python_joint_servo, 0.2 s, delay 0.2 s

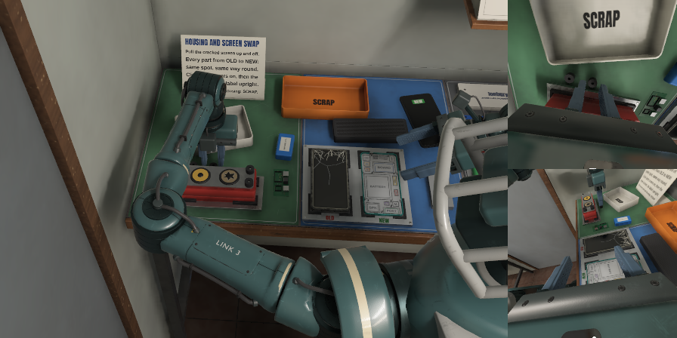R joints 128 47 -122 132 -67 13 -5, 365 4 148, 20 84 -51, 97 -24 -1, 78. L joints 98 56 -95 81 94 -91 11, 520 365 34, 0 0 -100, -24 -97 0, 25. Torso joints 286. Base. Camera -308 417 1010, 62 -11 -77, -17 -98 0
right.servo_j([2.241, 0.816, -2.130, 2.309, -1.177, 0.220, -0.082])
right.gripper.move(0.078)
left.servo_j([1.702, 0.975, -1.663, 1.416, 1.639, -1.594, 0.197])
left.gripper.move(0.025)
torso.move(0.286)
base.move(0.000, 0.000, 0.000)

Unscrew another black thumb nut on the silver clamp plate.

left.servo_j([1.790, 0.991, -1.643, 1.479, 1.677, -1.688, -0.189])
